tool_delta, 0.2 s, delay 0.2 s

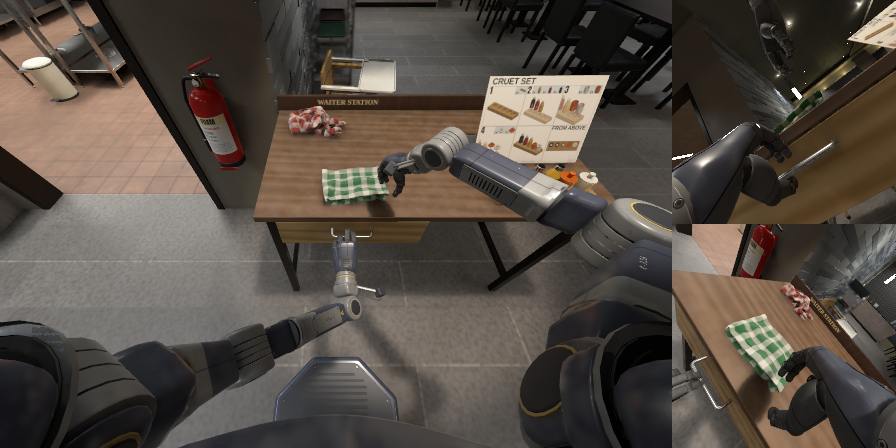R 159 517 505, 0 100 0, -41 0 91, 46, tips 15 17 124, 24 77 125, 6 77 125, -10 40 66, -21 39 60. L 44 709 435, 0 53 85, 0 85 -53, 28, tips 15 -25 124, 24 -68 126, 7 -68 126, -10 -40 66, -21 -39 60. Base. Head 0 54. Camera 1451, 0 81 58, 100 0 0

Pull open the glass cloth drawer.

R500500500500500500501t500500500i500500500m500500500r500500500l501500500 L502499527500500500501t500500500i500500500r500500500l500500500 B500500500
